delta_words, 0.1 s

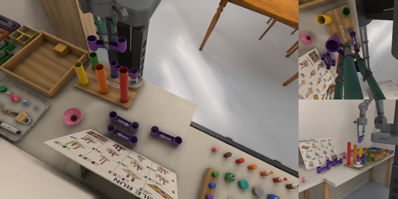R -110 506 533, 0 100 -2, -5 2 100, 38. Base. Camera 791, 9 87 49, 99 -11 0

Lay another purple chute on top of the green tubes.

R left 26 down 24 away 41 tipaway 1 cw 16 close 6 B500500500
